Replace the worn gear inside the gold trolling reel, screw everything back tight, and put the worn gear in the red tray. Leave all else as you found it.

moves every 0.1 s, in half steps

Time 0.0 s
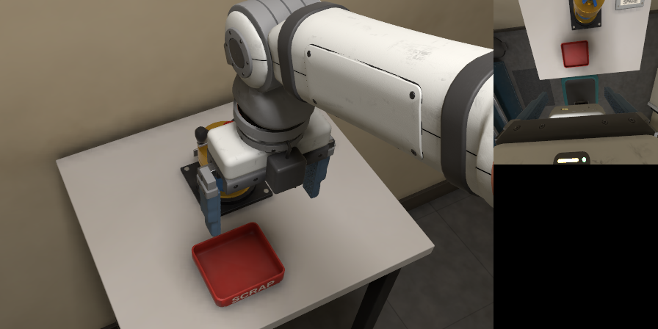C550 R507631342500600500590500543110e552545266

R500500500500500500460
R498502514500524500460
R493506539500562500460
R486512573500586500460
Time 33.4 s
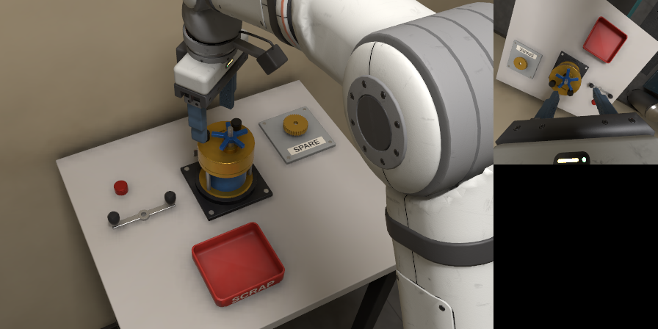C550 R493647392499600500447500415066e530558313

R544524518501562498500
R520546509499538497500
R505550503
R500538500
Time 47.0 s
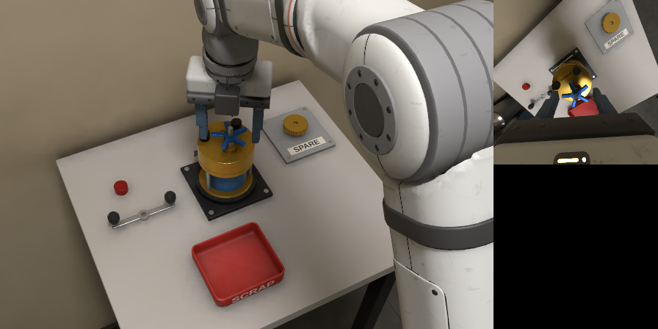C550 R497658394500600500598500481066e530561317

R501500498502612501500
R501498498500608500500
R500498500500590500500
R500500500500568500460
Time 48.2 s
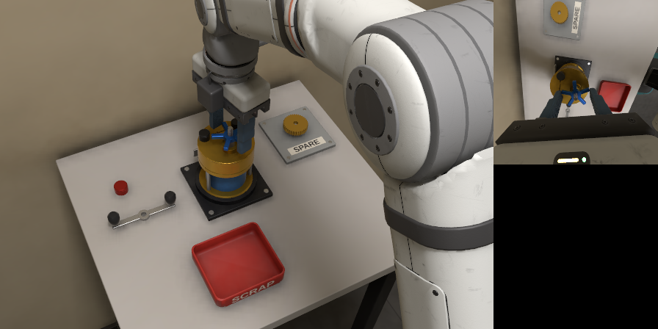C550 R497658394500600500571500430054e530560317

R500500500500386500500
R500500500500382500500
R500500500500382500500
R499500502500382500500
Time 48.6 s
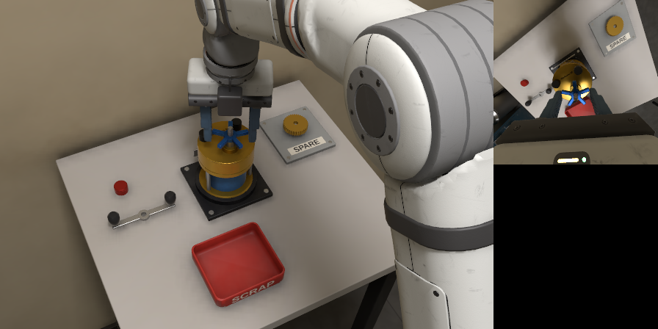C550 R497658394500600500600500510054e530560317

R499500502500382500500
R499500502500382500500
R499500502500382500500
R499500502500382500500
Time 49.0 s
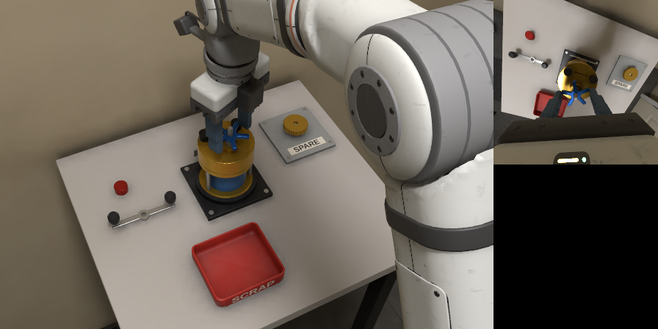C550 R497658394500600500556500583054e530560317

R499500502500382500500
R499500502500382500500
R500500500498382499500
R500500500498382499500
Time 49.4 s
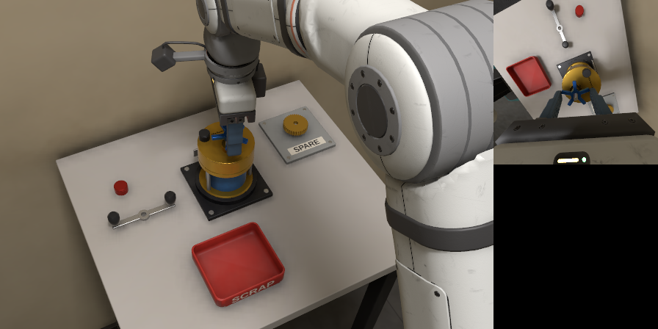C550 R497657394500600500472500596054e531560317

R500500500498382499500
R500500500498382499500
R500500500498382499500
R500498500498380499500
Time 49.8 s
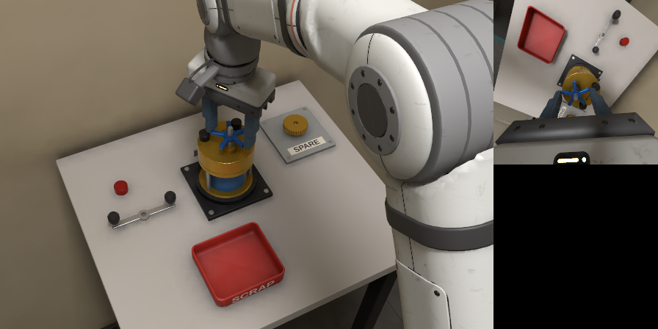C550 R497657394499600500408499540054e531560317

R500498500500380500500
R500498500501390498500
R500498500501432498500
R500500500501474498500
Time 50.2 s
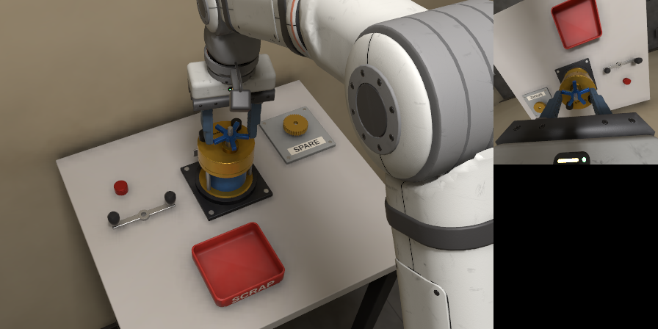C550 R497657394499600500402499479054e531560317

hold
hold
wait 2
R500500500501502498512
hold
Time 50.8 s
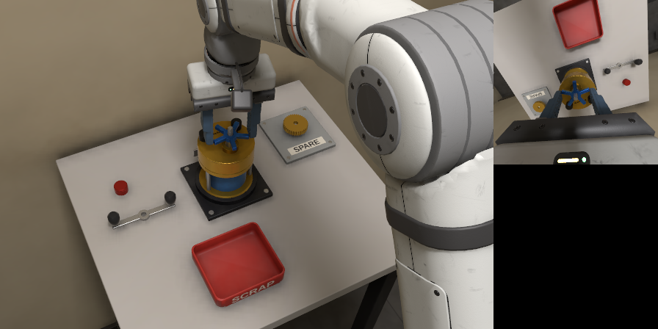C550 R497657394499600500403499477054e531560317

hold
hold
hold
R500498500
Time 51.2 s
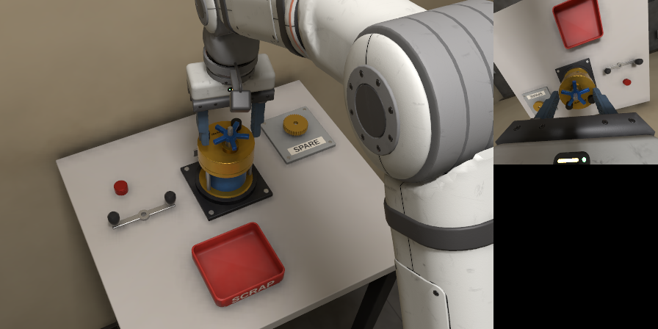C550 R497657394500600500403500477066e530560317

R500498500500526500500
R500500500500572500500
R500500500500604500500
R500500500500616500500
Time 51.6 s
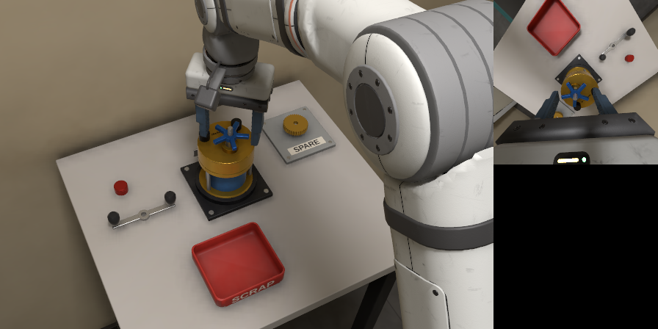C550 R497657394500600500405500532066e530561317

R500500500500618500500
R500500500500618500500
R500498500500616500500
R501498498500616500500
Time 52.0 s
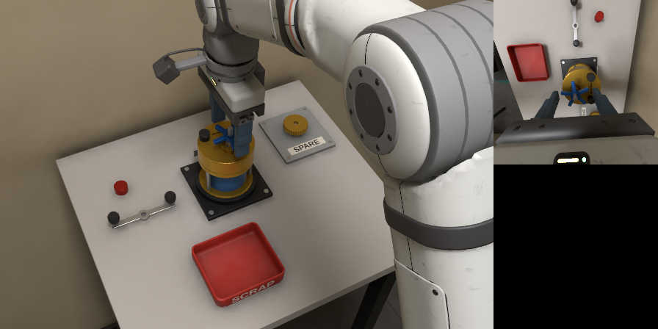C550 R497657394500600500464500593066e530561317

R500500500500618500500
R500500500500618500500
R500500500500618500500
R501500498500618500500
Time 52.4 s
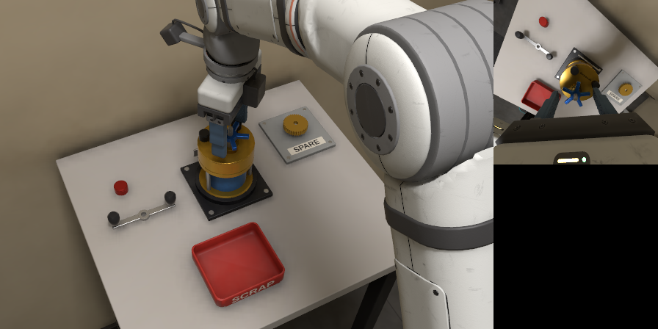C550 R497657394500600500549500587066e530560317

R500500500500616500500
R500498500500616500500
R500498500500618500500
R500500500500618500500
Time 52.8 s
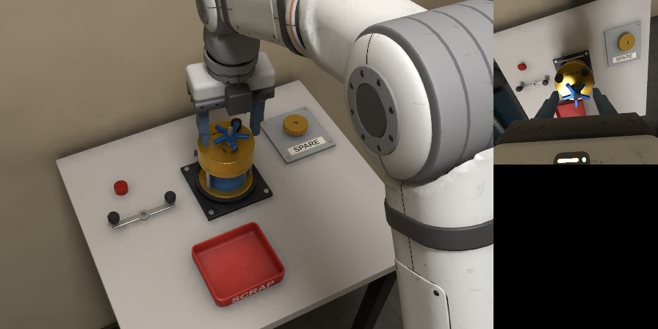C550 R497657394500600500598500519066e530560317

R500500500500618500500
R500500500500616500500
R500500500500616500500
R500500500500618500500
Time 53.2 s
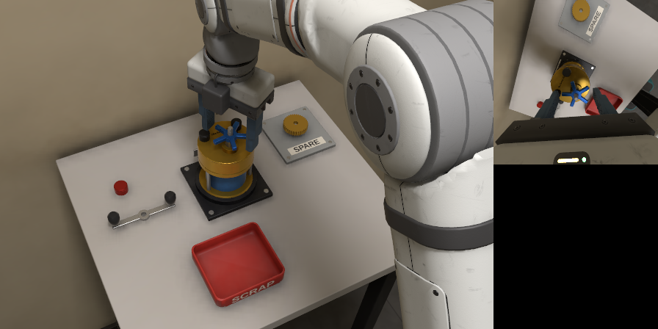C550 R497657394500600500578500437066e530561317

R500500500500618500500
R501498498500618500500
R500498500500604500500
R500500500500582500500
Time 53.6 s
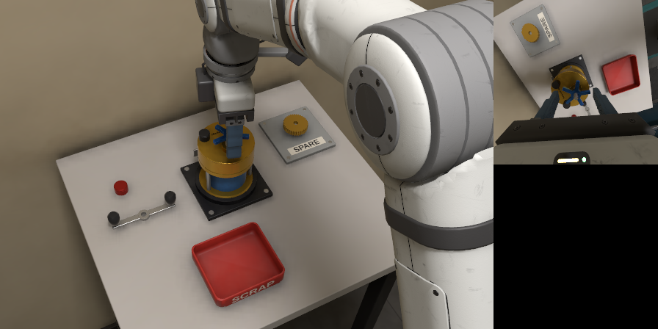C550 R497657394500600500508500400066e530560317

R500500500500552500460
R501500498500522500460
R500500500501506498460
R500500500501500498460
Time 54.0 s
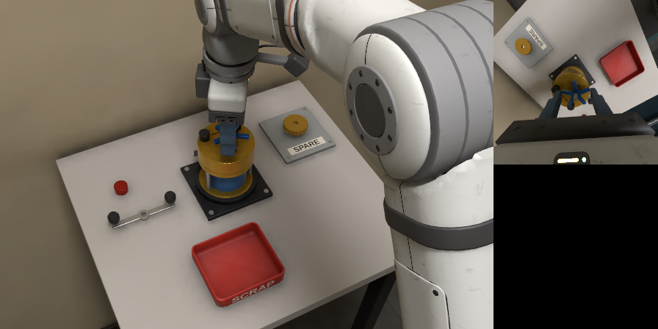C550 R497657394500600500491500400055e530561317

R500500500500498500460
R500500500500500500490
R500500500500474500490
R500498500500426500490
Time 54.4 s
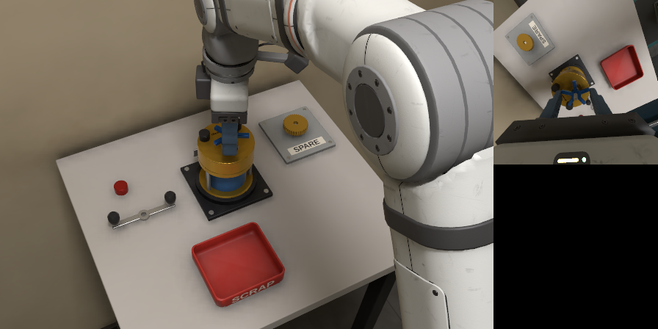C550 R497657394501600500507500400054e530561317

R500498500500394500500
R500498500499384502500
R500498500499382502500
R500498500500382500500
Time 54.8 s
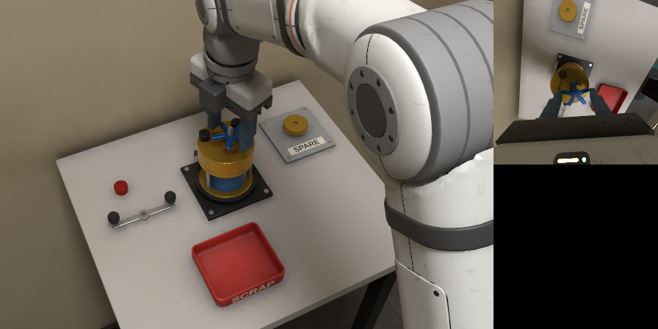C550 R497657394500600500580500440054e530560317

R500498500500382500500
R499498502500382500500
R499498502500382500500
R499498502500382500500
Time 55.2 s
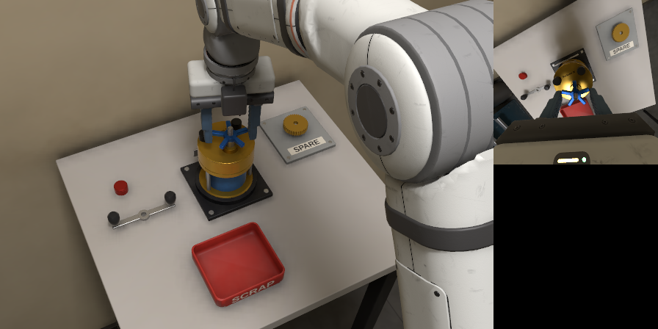C550 R497657394500600500597500523054e530560317

R499498502500382500500
R499498502500380500500
R499498502500380500500
R499498502500382500500
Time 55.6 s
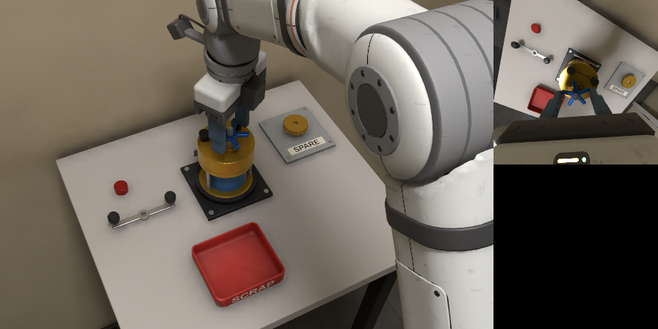C550 R497657394500600500544500590054e531560317

R499498502500382500500
R499498502500382500500
R499498502500382500500
R499496502500382500500
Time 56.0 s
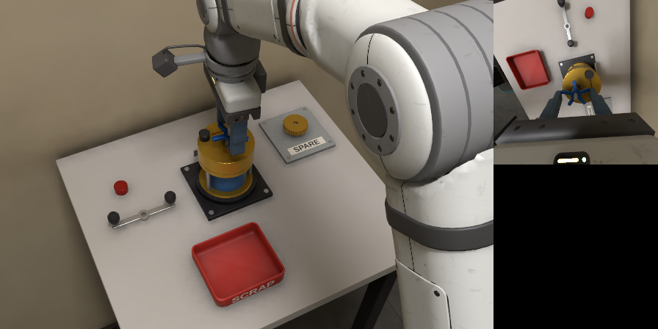C550 R497657394500600500459500591054e531560317

R498496499500382500500
R498494499500382500500
R498492499500382500500
R500490500500382500500
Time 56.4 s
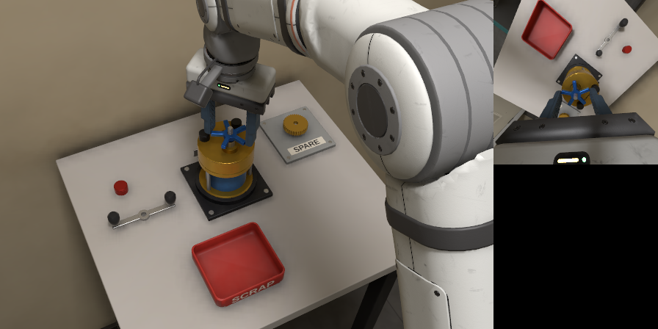C550 R497657394500600500407500537054e531560317

R500492500500408500500
R500498500500454500500
hold
hold
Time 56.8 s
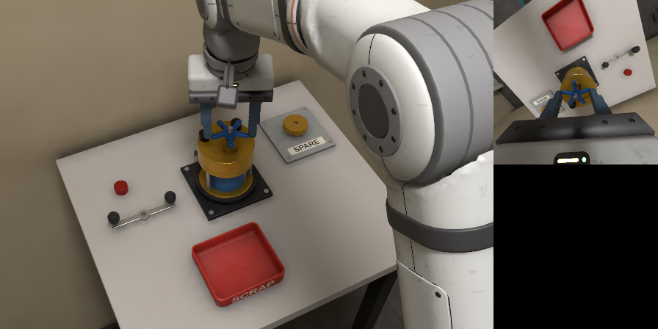C550 R497656394500600500400500496054e531560316

hold
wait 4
R500476500
R499452497500506500500
R493448490500544500500
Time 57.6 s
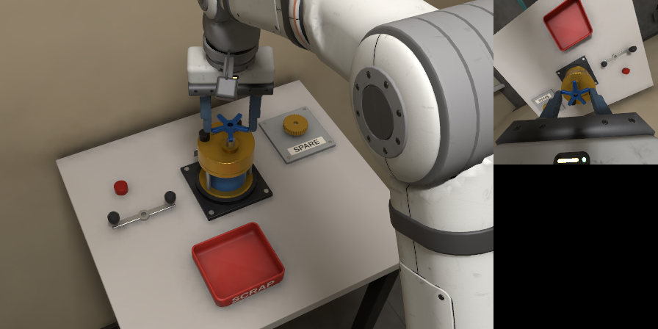C550 R497651394500600500400500497054e531559315

R484464482500584500500
R467490467500602500500
R453514449500606500500
R444534441500606500500
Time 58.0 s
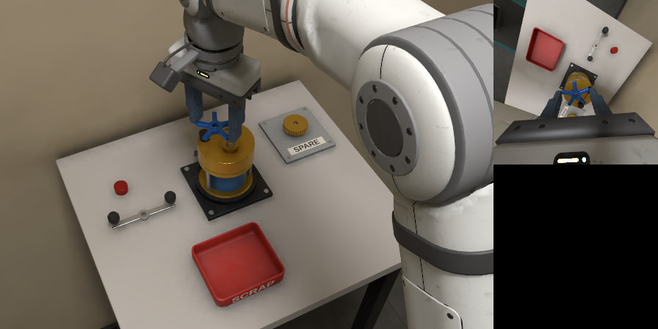C550 R492647389500600500416500554054e530557310

R443548438500606500500
R445558439499608502500
R446562442499608502500
R449566443499606502500
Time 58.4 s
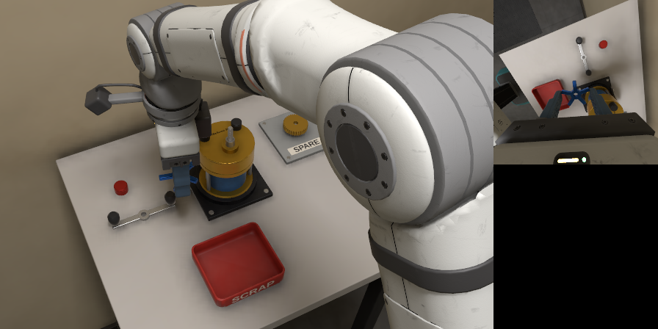C550 R479660374500600500489500599054e524557307

R452570447500606500500
R457576451500608500500
R460578457500608500500
R472572469499608502500
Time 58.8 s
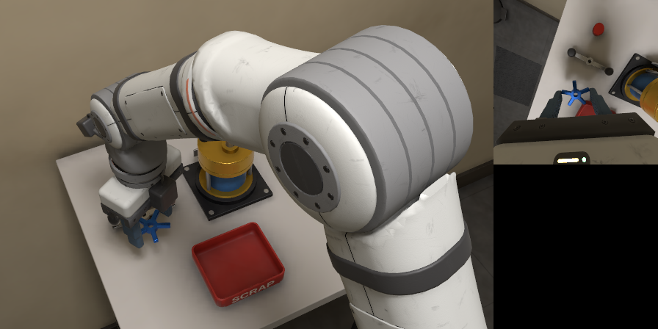C550 R469676364501600500563500577054e516561309

R482562481501600503500
R493548490500562500500
R497534496500522500500
R500524500
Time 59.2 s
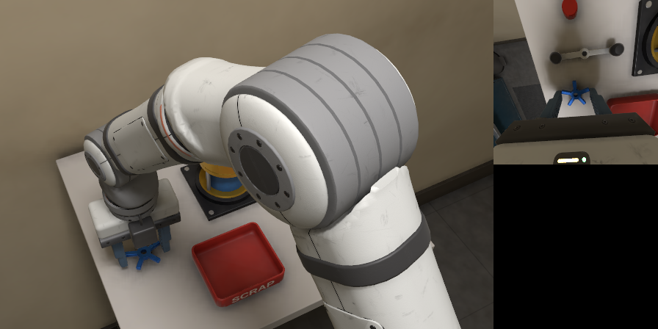C550 R467687361500600500592500539054e511565312

R502516501
R500508500500500500500
R500504500
hold
hold
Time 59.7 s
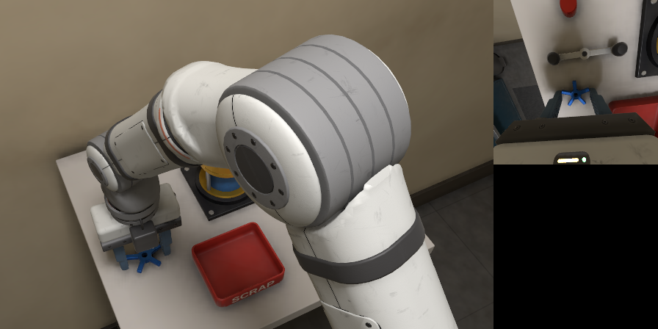C550 R467689361500600500592500539054e511565313

R500502500500500500510
R500502500500500500512
hold
hold
R500498500
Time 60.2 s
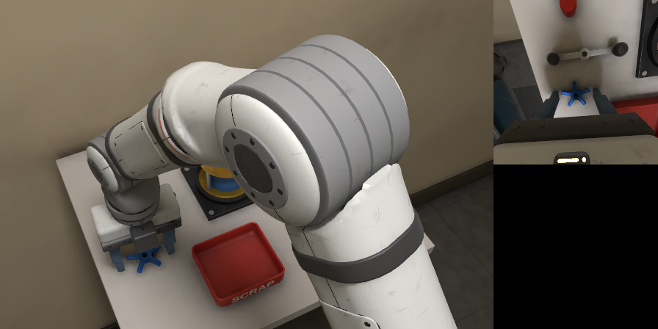C550 R467689361500600500592500539066e511565313

R500496500
R500484500
R500472500500508500460
R503458504500546500500
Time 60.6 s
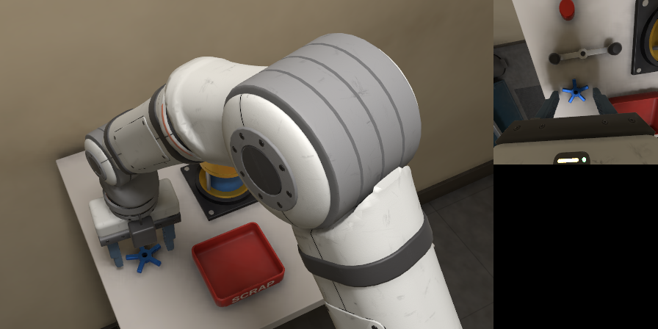C550 R467685361500600500594500533066e512564311

R505446509500588500500
R510432520500608500500
R518426533500612500500
R527430546500612500500
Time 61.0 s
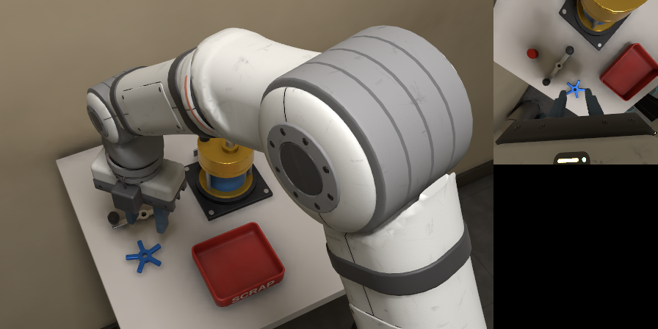C550 R469673365500600500594500466035e517560308

R531436556500612500500
R534446564500612500500
R539454569500610500500
R541464572500610500500
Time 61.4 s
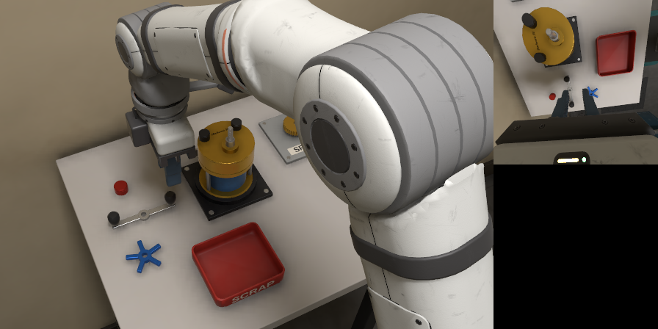C550 R476660379500600500538500408026e522559311

R542470575501612498500
R539480573501612498500
R537492568502612501500
R528506553502612501500
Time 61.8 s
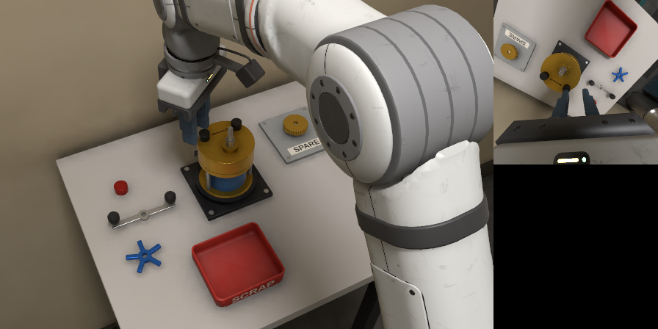C550 R486656396500600500448500415026e525563318

R520516533501604498500
R508524515501564498500
R502526505
R500524500500504500500
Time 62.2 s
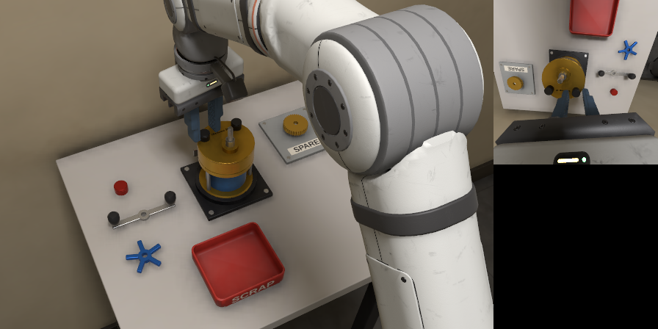C550 R488661399500600500419500441026e525566323

R500518500500500500474
R501510498
hold
hold
